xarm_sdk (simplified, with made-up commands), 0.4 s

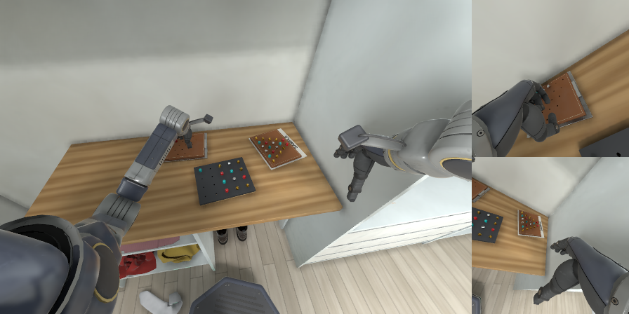R 390 -181 297, 0 0 -100, 100 2 0, 96, tips 15 -12 123, 21 106 124, 4 106 125, -13 107 122, -28 104 102. L 608 317 92, 1 1 -100, -89 -46 -1, 11, tips 18 -28 106, 18 -66 108, 6 -43 75, -10 -40 66, -22 -39 59. Base. Camera 110 15 620, 65 13 -75, 19 -98 0
right.set_servo_cartesian([389.6, -180.8, 297.5, -179.9, -0.2, 91.0])
right.set_gripper_position(850)
right.move_thumb(14.9, -12.1, 123.1)
right.move_index(21.1, 105.7, 124.2)
right.move_middle(3.9, 106.3, 125.3)
right.move_ring(-12.5, 106.7, 121.6)
right.move_little(-28.2, 104.4, 102.2)
left.set_servo_cartesian([608.0, 317.2, 91.7, -179.4, 0.1, -62.7])
left.set_gripper_position(99)
left.move_thumb(17.5, -28.4, 106.3)
left.move_index(17.6, -66.1, 107.6)
left.move_middle(6.4, -43.1, 74.5)
left.move_ring(-10.2, -39.8, 66.5)
left.move_little(-21.8, -39.3, 59.3)
base.move(0.0, 0.0, 0.0)

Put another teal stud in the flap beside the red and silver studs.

right.set_servo_cartesian([389.6, -180.8, 297.1, -179.9, -0.2, 91.0])
left.set_servo_cartesian([546.3, 271.0, 69.2, -179.6, 0.0, -78.6])
left.set_gripper_position(102)
left.move_thumb(17.4, -28.2, 106.7)
left.move_index(17.6, -66.1, 107.5)
left.move_middle(6.4, -43.2, 74.7)
left.move_ring(-10.2, -39.7, 66.5)
left.move_little(-21.5, -39.3, 59.3)
